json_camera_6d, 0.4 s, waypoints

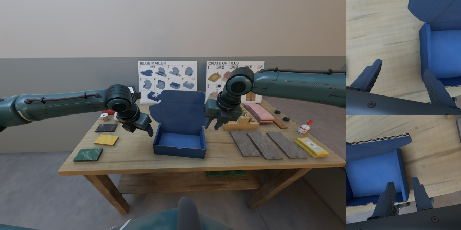R 157 46 468, -12 65 75, 99 15 2, 30. L -130 67 495, 9 54 84, 93 26 -27, 74. Base. Head 6 37. Camera 453, 0 -80 -60
{"right": {"position": [0.157, 0.046, 0.468], "rotation": [0.102, -0.741, 0.664, 0.988, 0.153, 0.020], "gripper": 0.030}, "left": {"position": [-0.130, 0.067, 0.495], "rotation": [0.362, -0.799, 0.480, 0.928, 0.259, -0.268], "gripper": 0.074}, "base": [0.000, 0.000, 0.000], "head": [0.100, 0.648]}

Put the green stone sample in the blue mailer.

{"right": {"position": [0.186, 0.003, 0.435], "rotation": [0.096, -0.413, 0.906, 0.901, 0.423, 0.098], "gripper": 0.030}, "left": {"position": [-0.228, 0.085, 0.481], "rotation": [0.753, -0.538, 0.379, 0.650, 0.515, -0.559], "gripper": 0.074}, "base": [0.000, 0.000, 0.000], "head": [0.100, 0.648]}
